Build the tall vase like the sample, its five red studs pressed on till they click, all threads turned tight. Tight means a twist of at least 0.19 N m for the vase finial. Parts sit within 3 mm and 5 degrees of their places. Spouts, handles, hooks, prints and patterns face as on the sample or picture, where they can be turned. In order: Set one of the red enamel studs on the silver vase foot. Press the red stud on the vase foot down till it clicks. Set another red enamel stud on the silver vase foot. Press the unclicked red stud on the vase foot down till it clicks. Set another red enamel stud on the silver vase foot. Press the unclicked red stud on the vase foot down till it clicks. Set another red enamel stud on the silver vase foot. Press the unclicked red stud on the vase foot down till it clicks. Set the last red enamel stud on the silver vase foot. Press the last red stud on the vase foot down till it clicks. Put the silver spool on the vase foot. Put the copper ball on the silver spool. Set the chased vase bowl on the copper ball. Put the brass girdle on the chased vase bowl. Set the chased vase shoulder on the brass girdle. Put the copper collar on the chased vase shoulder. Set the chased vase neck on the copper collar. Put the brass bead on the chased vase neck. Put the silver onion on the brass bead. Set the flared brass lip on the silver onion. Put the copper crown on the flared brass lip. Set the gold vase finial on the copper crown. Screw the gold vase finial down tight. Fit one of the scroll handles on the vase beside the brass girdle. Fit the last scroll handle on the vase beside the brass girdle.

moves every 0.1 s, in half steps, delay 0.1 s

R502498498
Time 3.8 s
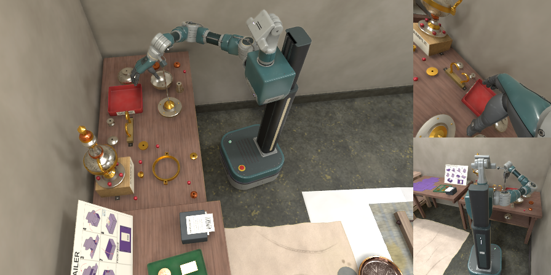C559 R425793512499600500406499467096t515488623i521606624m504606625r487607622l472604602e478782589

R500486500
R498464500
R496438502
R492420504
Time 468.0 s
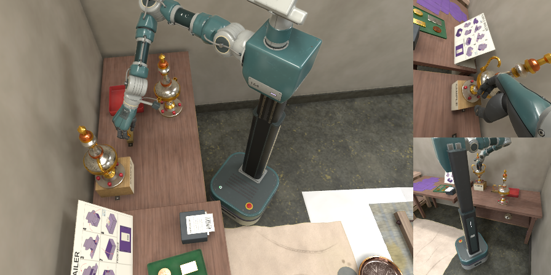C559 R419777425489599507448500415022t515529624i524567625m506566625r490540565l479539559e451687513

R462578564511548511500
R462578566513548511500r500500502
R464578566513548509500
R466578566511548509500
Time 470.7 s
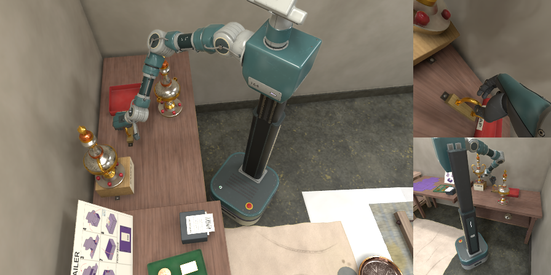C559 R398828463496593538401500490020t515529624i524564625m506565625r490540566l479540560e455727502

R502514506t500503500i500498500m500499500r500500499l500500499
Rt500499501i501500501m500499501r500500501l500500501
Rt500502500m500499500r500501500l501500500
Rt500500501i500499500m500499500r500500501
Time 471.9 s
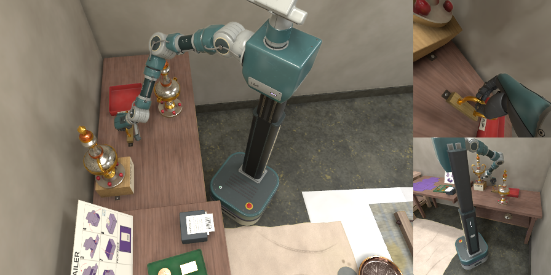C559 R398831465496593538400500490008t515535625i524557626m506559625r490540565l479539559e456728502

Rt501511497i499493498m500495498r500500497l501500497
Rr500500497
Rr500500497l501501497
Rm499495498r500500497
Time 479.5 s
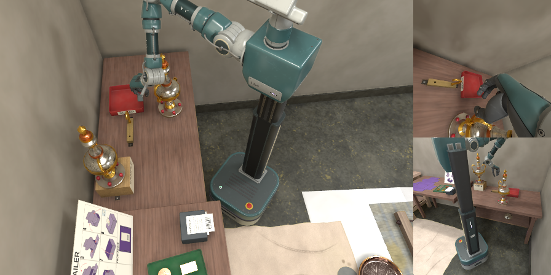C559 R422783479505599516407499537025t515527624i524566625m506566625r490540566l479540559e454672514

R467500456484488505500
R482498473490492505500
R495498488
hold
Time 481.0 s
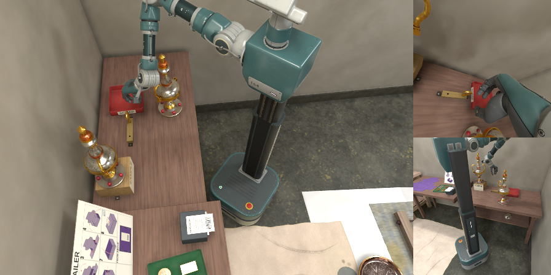C559 R417783472501600509405499531025t515527624i524566625m506566625r490540566l479539560e453674514

B492487498
B488479497
B484472497
B480466496
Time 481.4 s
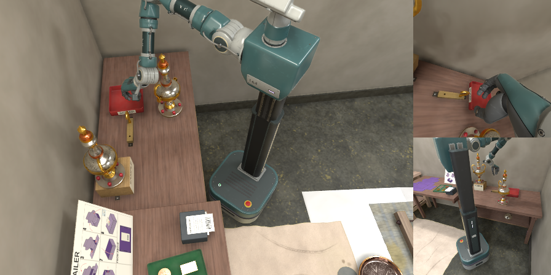C559 R414783479501600509405498532025t515527624i524566625m506566625r490540566l479539560e450673523

B478462495
B476459494
B475458494
B474457495
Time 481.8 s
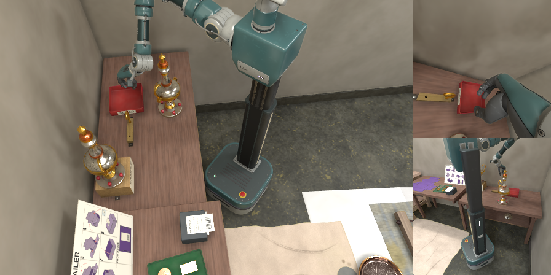C559 R406784500502600509406499533025t515527624i524566625m506566625r490540566l479539560e443673543

B474457495
B475458495
B477461494
B479464495
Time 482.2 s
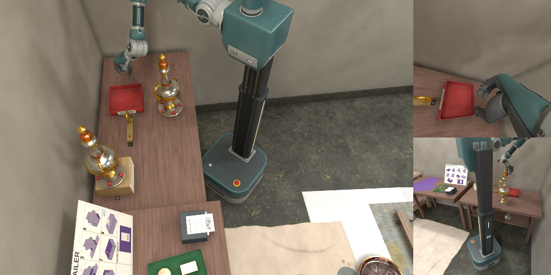C559 R399784522502600509406499535025t515527624i524566625m506566625r490540566l479539560e436674564

B482469496
B486475497
B490482497
B493489498
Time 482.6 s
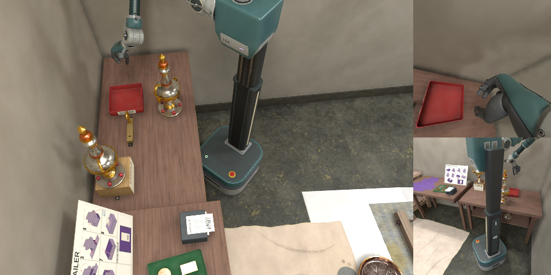C559 R394784537502600508407499536025t515527624i524566625m506566625r490540566l479539560e432674578

hold
hold
hold
hold
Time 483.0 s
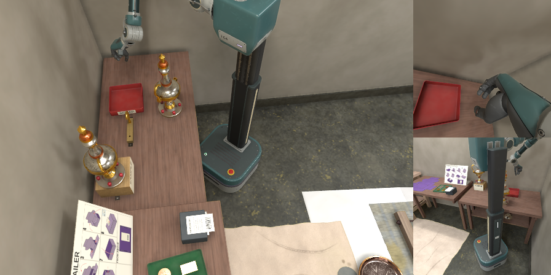C559 R393783539502600509407498536025t515527624i524566625m506566625r490540566l479539560e432674579

hold
hold
hold
hold
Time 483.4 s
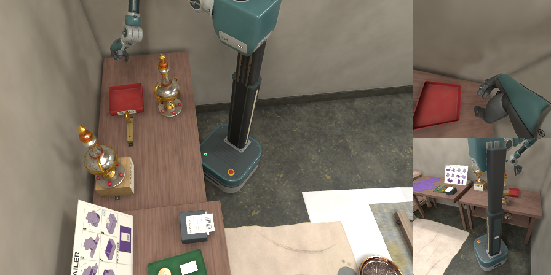C559 R393784539502600509407499536025t515527624i524566625m506566625r490540566l479539560e432674579

hold
hold
R503510486496496502500i500501500m500501500
R504524472492490502500
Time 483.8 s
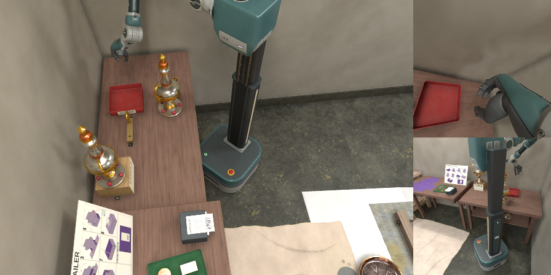C559 R393784539502600508407498536025t515527624i524566625m506566625r490540566l479539560e432674579

R505538454486484503500
R506548440482478505500
R506556432478476505500
R506560428476474505500
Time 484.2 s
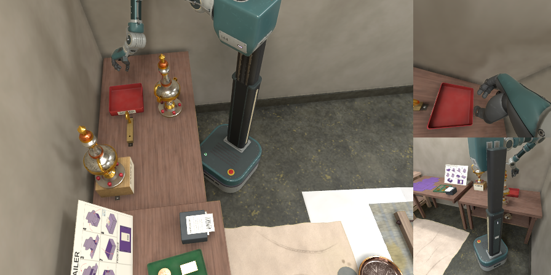C559 R394793527499600498403499523026t515527624i524567625m506567625r490540566l479539560e430683579

R505562426476474503500
R507562425476474501500
R505562426476474501500
R503560426478474501500
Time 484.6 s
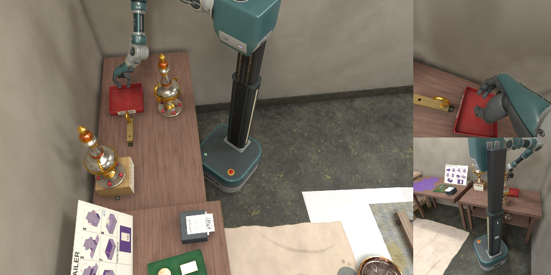C559 R394808509500598478400500502026t515527624i524567625m506567625r490540566l479539560e430703577

R504556430478476499500
R502550438480478499500
R503538454484482499500
R502526468488488499500
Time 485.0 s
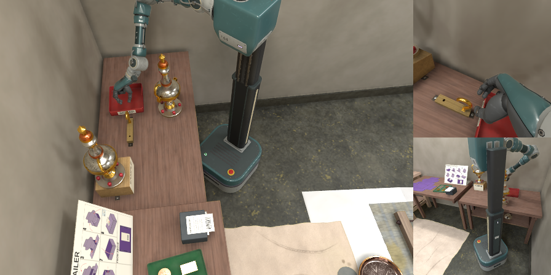C559 R395819495505594465401500485026t515527624i524567625m506567625r490540566l479539560e432717574

R503512484
hold
hold
hold
hold
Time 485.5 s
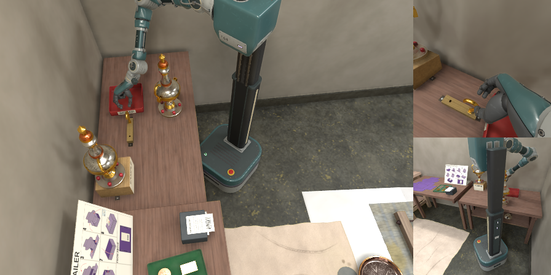C559 R395820493506593463401500483026t515527624i524567625m506567625r490540566l479539560e433719573

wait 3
R502498500
hold
hold
R500516494t500501500i500498500m500499500
R499532490t500504499i499497499r500500499l500501499
R501538488t500501500i500498500r500501500
R503532490500502502500t500501500i500499500
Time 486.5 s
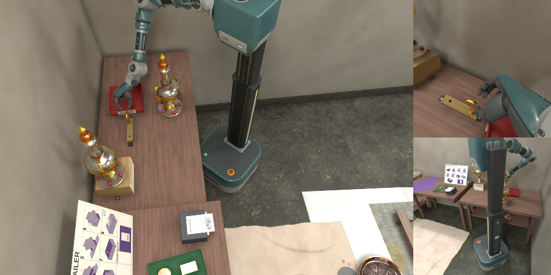C559 R394825491507593463401500483022t515529624i524565625m506566625r490540566l479539559e434725571

R503528490t501504500i500498500m500498500r500500499l500500499
R506522492t500500501r500499500l500500501
R504512494500500500500t500501500i500499500m500499500
R502502498t500504499i499497499m500497499r500500499l500500499
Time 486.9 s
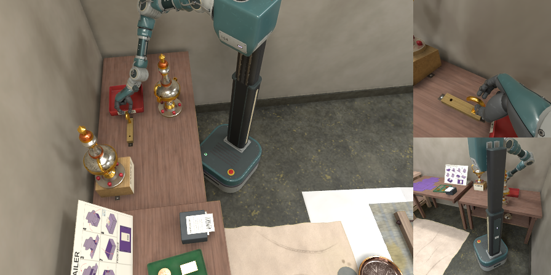C559 R395830489506593463401500484019t515531624i524563625m506565625r490540566l479539559e436729569

Rt500501500i500501500m501500500r500501500l500499500
Rt500505499i500498500m500498500r500501499l500500499
Rt500502501i500498501m500497501r500500501l500500501
Rm500496501
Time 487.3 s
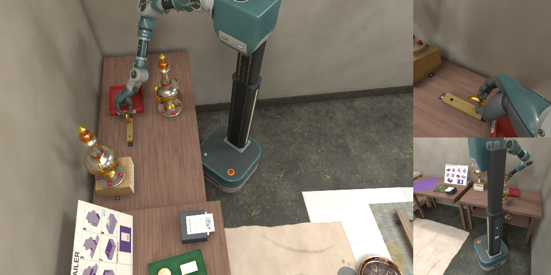C559 R395831489506593463401500484013t515534624i524562625m506563625r490540565l478539559e436730568

Rt500502500i500496500m500496500
Rt500504500i500495500m500495500
Rt499500500i500494500m500494500
Ri500499500m500499500
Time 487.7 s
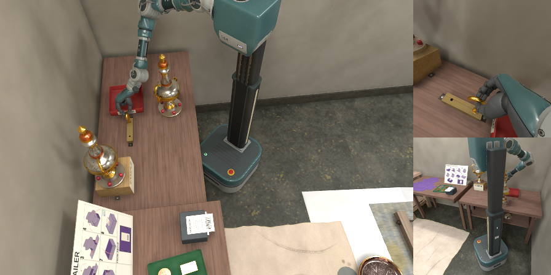C559 R395831489506593463401500484009t515534625i524558626m506559626r490540566l478539560e436730568

Rt500506498i500498498m500499498r500500499l501500499
Rt501512496i499498498m499498498r500500497l501500497
Ri499496498
Rm500496498r500500497
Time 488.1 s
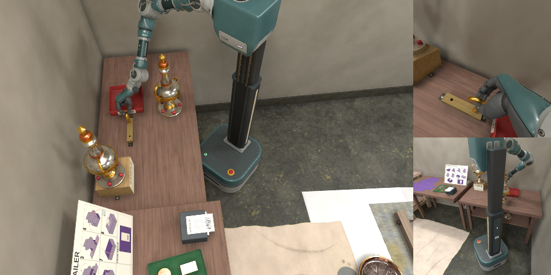C559 R394831489506593463401500484008t515536624i524558625m506559625r490540564l479539557e436730568

Rt502508498m500495498r500500497l501500498
Rl501500498
Rr500500497l500500498
Rr500500497l500500498
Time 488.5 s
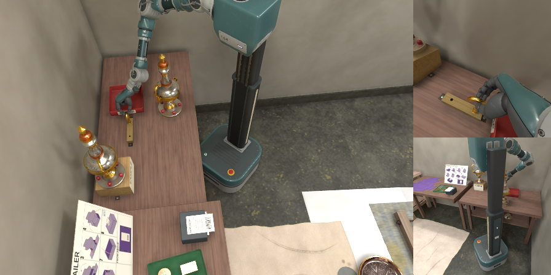C559 R395831489506593463401500484008t515535624i524558625m506558625r491540561l479539555e436730568

R502496502
R502480502t501509497r500501497l500501498
R502464502
R502454504
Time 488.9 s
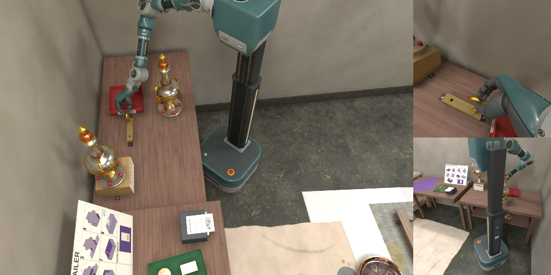C559 R394827489506593463401500484008t515535624i524558625m506558625r491541558l479540553e435727570

R503452510r499501499l500501499
R499448524e485446519
R496446538e485434523
R493444557r500502499l500501499
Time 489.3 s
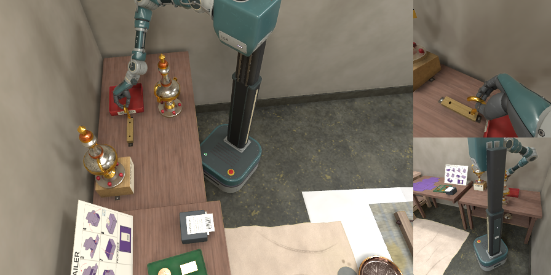C559 R394818493506593463401500484008t515536624i524558625m506558625r490541557l478541552e433719573

R494446568
R496454560
R499466542
R501480522
